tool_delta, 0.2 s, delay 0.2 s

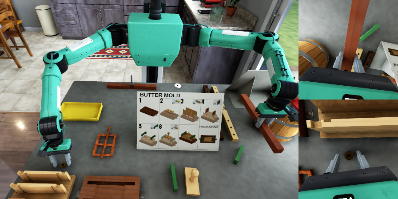R -388 764 421, 3 97 -25, -99 0 -15, 50. L 549 621 548, 1 100 0, -100 1 -1, 29. Base. Camera 787, 1 65 76, 100 -2 0

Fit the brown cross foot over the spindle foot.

R498500510 L500500499500500500471 B500500500
